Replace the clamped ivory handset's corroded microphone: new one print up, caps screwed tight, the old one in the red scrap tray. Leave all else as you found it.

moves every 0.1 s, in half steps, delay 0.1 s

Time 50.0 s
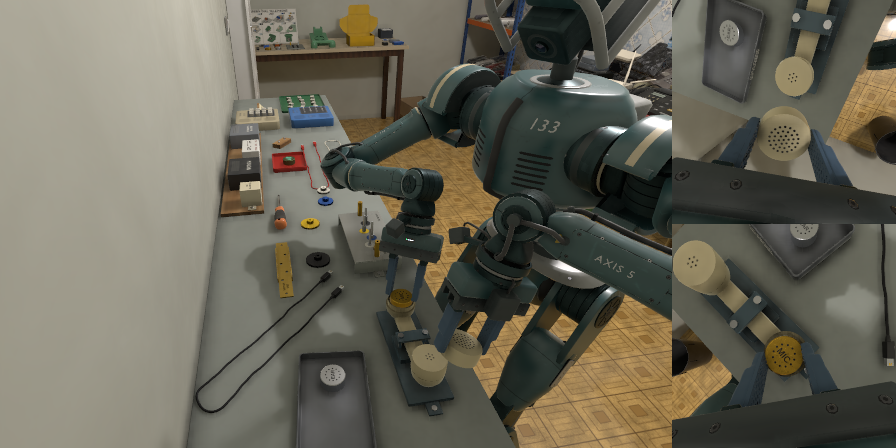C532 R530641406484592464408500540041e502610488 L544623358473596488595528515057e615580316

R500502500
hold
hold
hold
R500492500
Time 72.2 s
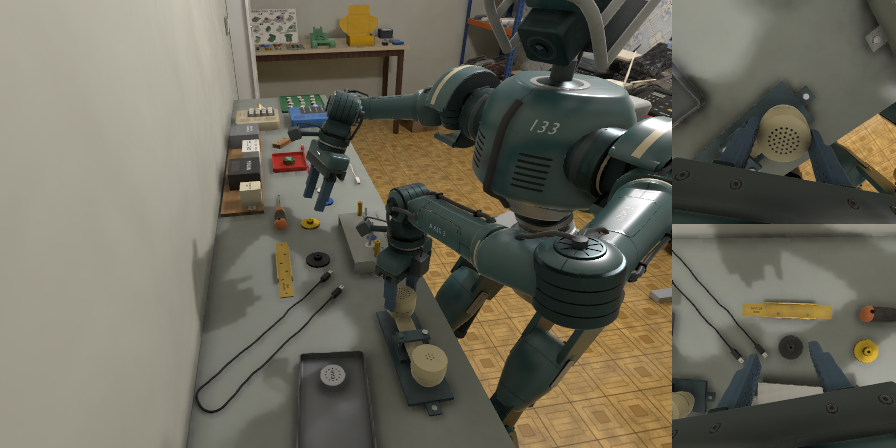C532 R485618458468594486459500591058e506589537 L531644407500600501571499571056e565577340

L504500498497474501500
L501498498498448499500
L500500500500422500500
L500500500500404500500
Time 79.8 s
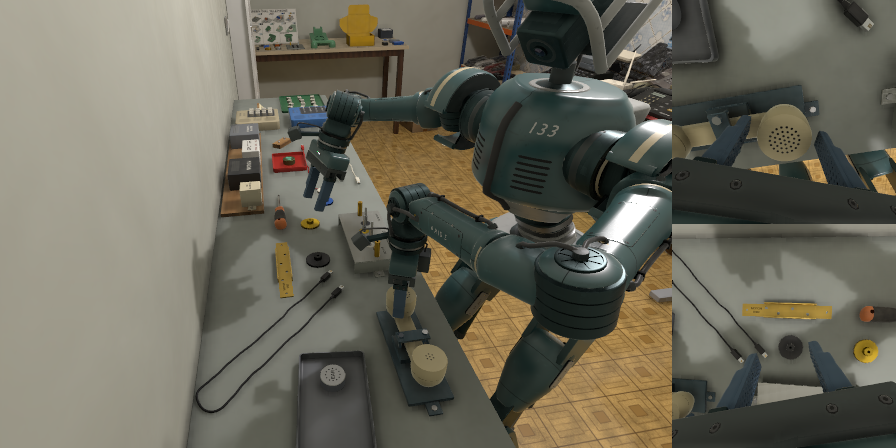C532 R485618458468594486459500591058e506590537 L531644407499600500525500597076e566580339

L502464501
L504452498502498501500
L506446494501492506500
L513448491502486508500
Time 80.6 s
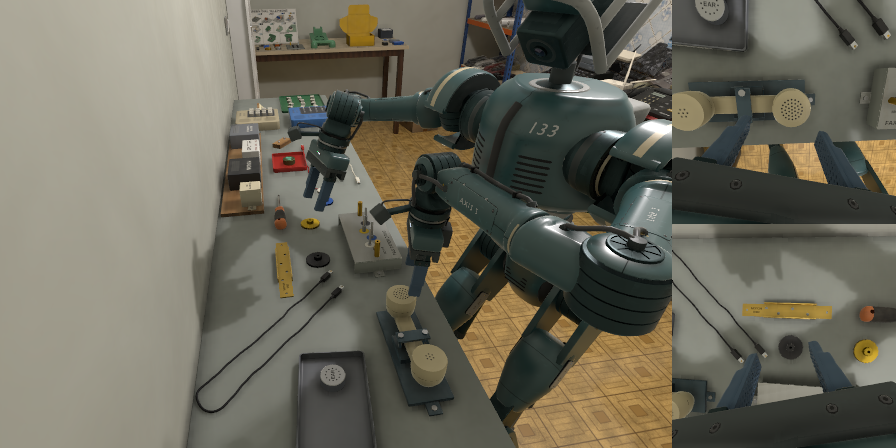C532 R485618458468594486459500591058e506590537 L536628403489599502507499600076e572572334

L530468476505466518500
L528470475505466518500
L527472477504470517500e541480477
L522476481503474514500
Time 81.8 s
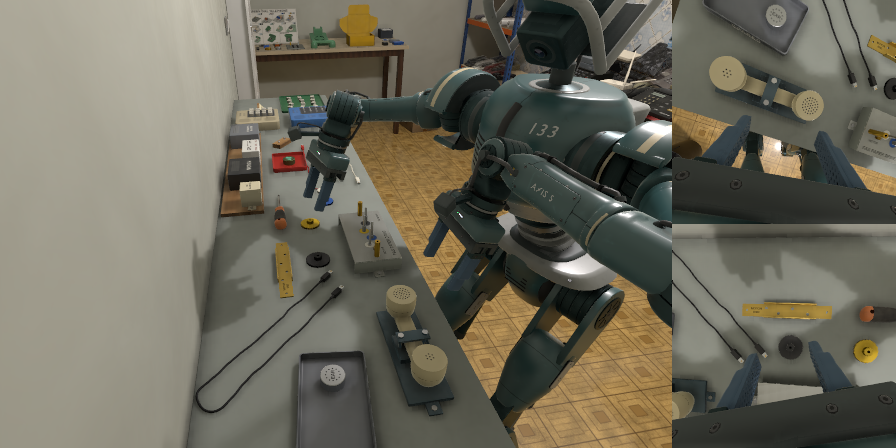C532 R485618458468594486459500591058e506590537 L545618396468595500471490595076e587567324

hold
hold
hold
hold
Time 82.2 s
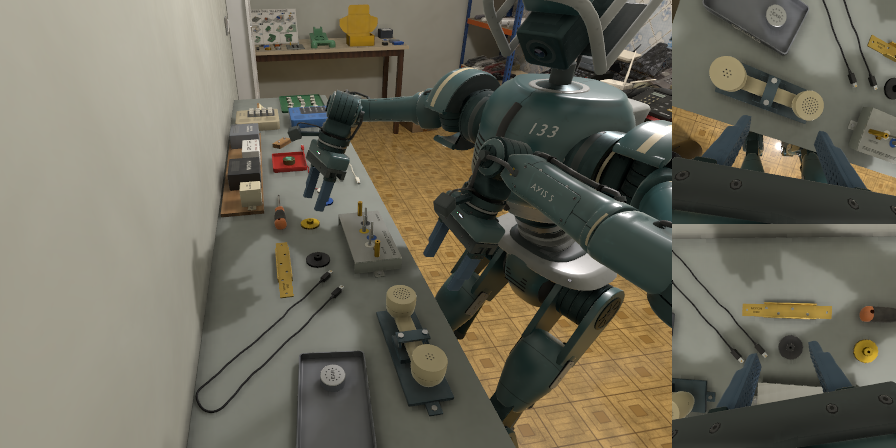C532 R485618458468594486459500591058e506590537 L545618396468595500471490595076e587567324

done
